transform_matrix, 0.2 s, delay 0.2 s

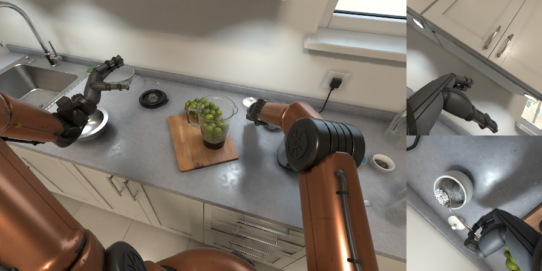R 745 8 101, 99 14 -8, -9 10 -99, 0, tips 16 32 90, 16 41 91, 5 38 53, -8 36 47. L 463 383 351, 57 -81 13, -74 -58 -34, 81, tips 13 10 103, 18 -89 104, 3 -89 105, -11 -90 102. Camera 55 23 660, 63 19 -76, 29 -96 0
right matrix: 0.133 -0.091 0.987 0.745 -0.984 0.105 0.142 0.008 -0.116 -0.990 -0.076 0.101; gripper: 0.000; thumb: 0.016 0.032 0.090; index: 0.016 0.041 0.091; middle: 0.005 0.038 0.053; ring: -0.008 0.036 0.047
left matrix: -0.353 -0.740 0.572 0.463 -0.094 -0.580 -0.809 0.383 0.931 -0.340 0.135 0.351; gripper: 0.081; thumb: 0.013 0.010 0.103; index: 0.018 -0.089 0.104; middle: 0.003 -0.089 0.105; ring: -0.011 -0.090 0.102

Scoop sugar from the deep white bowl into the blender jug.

right matrix: 0.160 -0.081 0.984 0.742 -0.984 0.061 0.165 0.007 -0.073 -0.995 -0.070 0.107; thumb: 0.018 0.046 0.082; index: 0.019 0.028 0.081
left matrix: -0.353 -0.740 0.572 0.463 -0.095 -0.580 -0.809 0.383 0.931 -0.340 0.135 0.351
